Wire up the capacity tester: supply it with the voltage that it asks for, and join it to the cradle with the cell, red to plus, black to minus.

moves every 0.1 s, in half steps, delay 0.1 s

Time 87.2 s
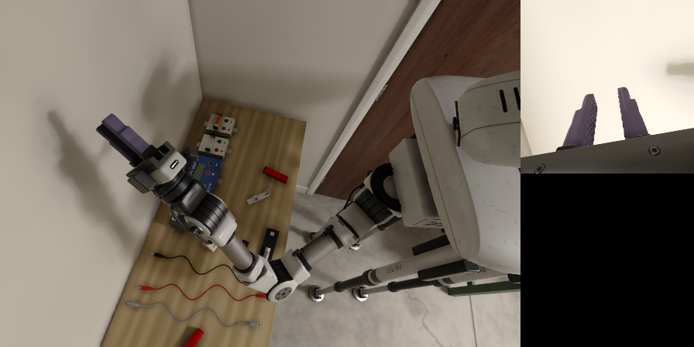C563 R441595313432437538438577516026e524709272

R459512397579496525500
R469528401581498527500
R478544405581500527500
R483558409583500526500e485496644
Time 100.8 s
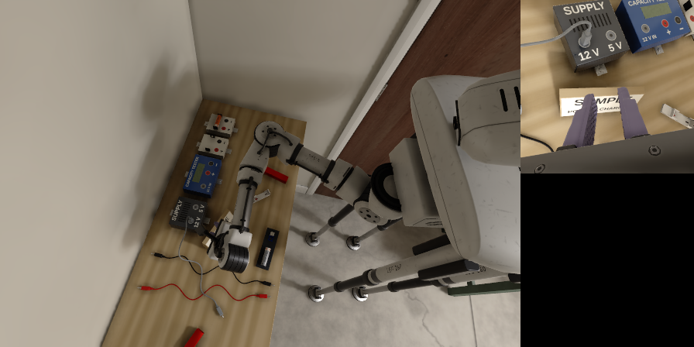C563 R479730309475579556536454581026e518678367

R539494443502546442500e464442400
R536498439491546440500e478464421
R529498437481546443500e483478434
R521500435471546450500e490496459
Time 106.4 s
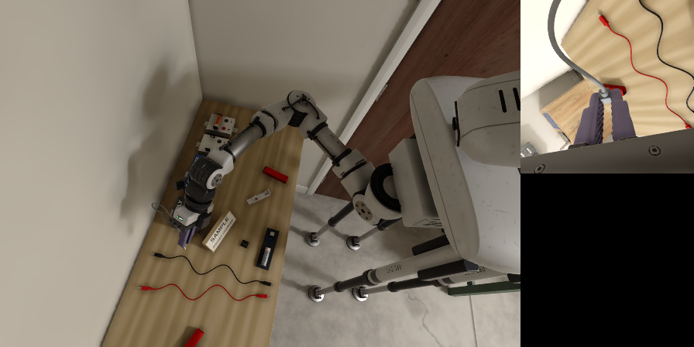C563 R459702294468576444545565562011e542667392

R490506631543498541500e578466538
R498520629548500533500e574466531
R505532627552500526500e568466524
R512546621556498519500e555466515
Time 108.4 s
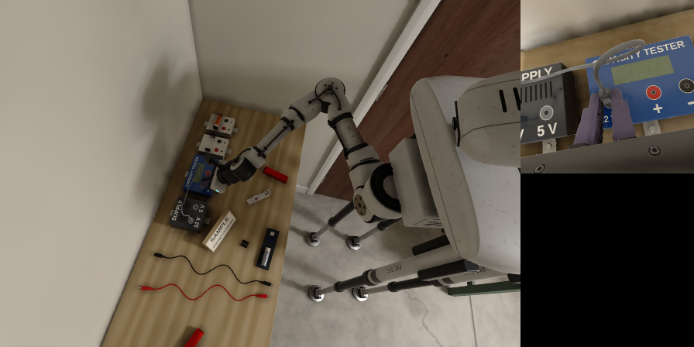C563 R462742357437577512519500598011e566666404

R500522500
R500520500
R500516500
hold
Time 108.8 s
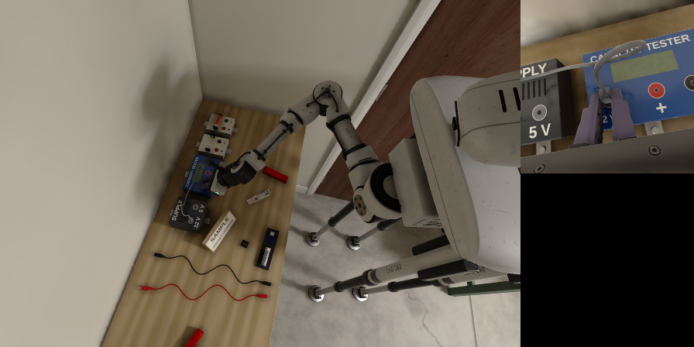C563 R462746357436576512519500598011e565670405

hold
hold
R500508500
R498514500500500498500
R498520500499500496500
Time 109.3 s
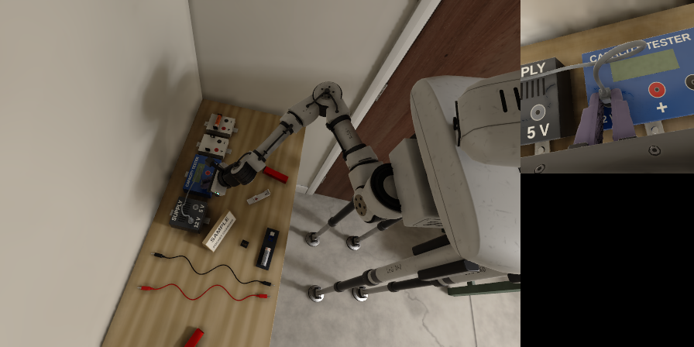C563 R462746357436576512519500598011e565671405

R496524499
R496528501499500496500
R496524501499500496500
R496524501
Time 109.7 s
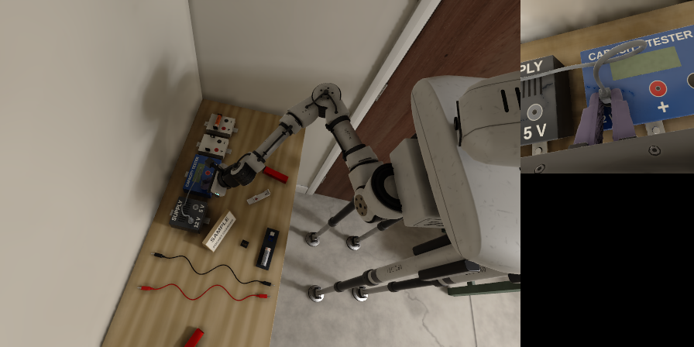C563 R462748357436576513519500598011e565672405

hold
R496516501499500496500e493496498
R498510500500500498500e493492496
R500502500e500494500
R500496500e502496501
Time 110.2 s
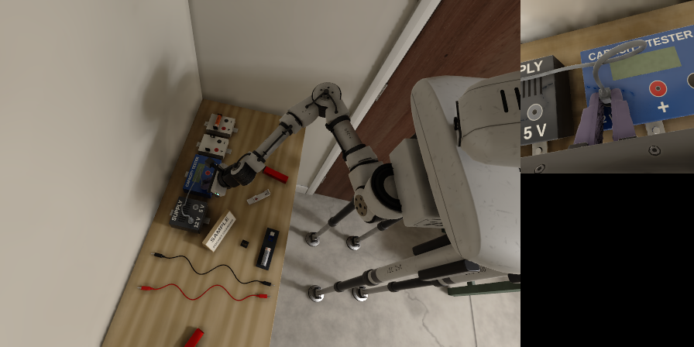C563 R462748357436576512519500598011e565672404

R500496500500500500500e502496501
hold
hold
hold
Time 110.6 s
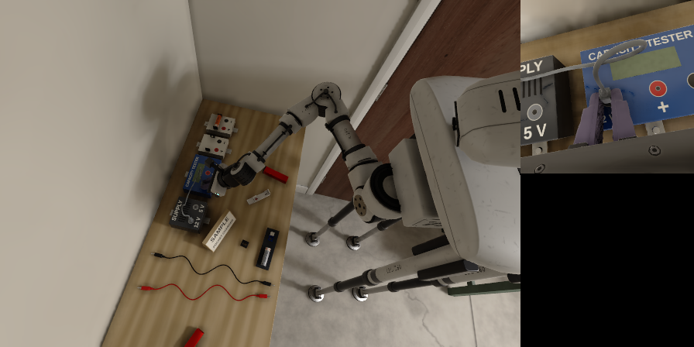C563 R462748357436576512519500598011e565671404

R500496500500500500515
hold
hold
hold
R502500500
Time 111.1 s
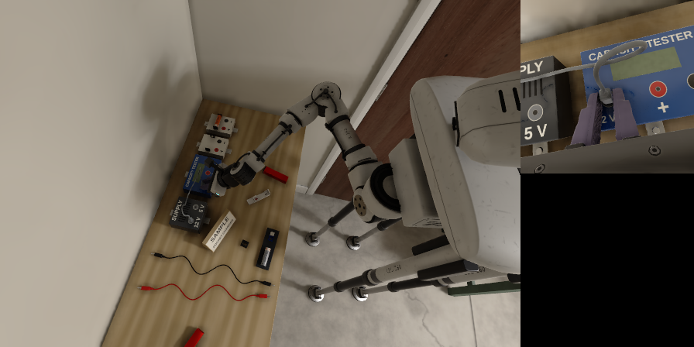C563 R462747357436576512519500598022e565671404

hold
R506494499
R516482496
R533460492498500500500
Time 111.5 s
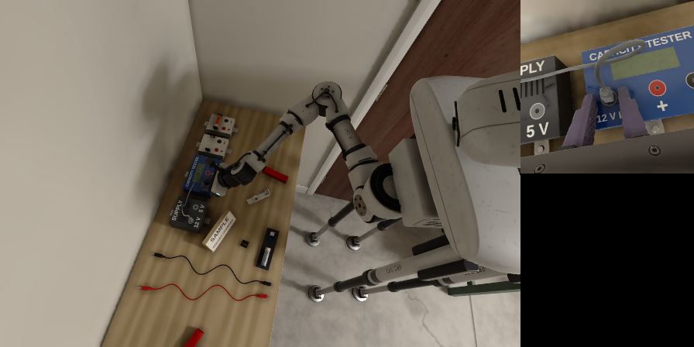C563 R463746357436576512519500598026e565671405

R555438482496498501500e550454510
R568432458483492498500e565450510
R567444423464484497500e569468511
R563460397450478490500e558484508
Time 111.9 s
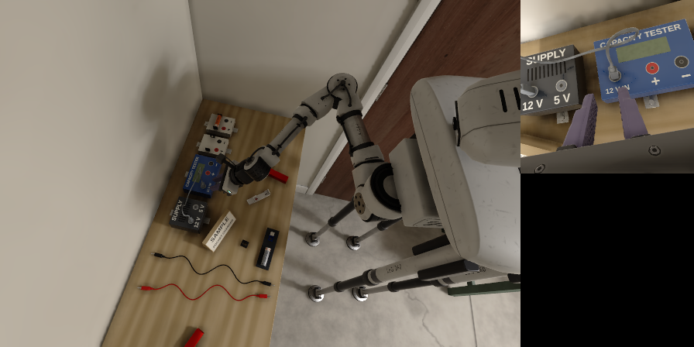C563 R474734351436577504516508598026e574663406

R560472386444476481500e538486505
R557476382444474473500e512488499
R555478383448474466500e490508501
R553482385454474456500e463534501
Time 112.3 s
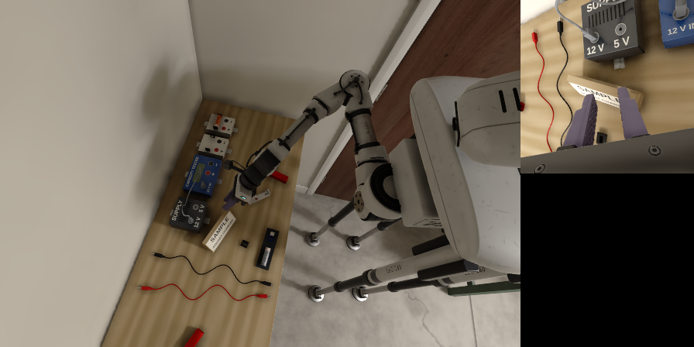C563 R487728328451580465504542591026e582660407

R553486385460474448500e437548497
R552490388469474442500e410550486
R549496391478472438500e388544473
R544500396490472436500e371528454
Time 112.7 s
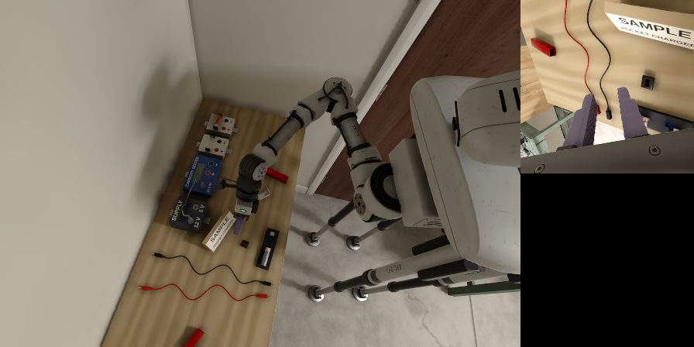C563 R497726308483579441508560579026e571667406

R538504399500472436500e357510431
R535510404513472437500
R528514408523472438500
R523520412533472444500
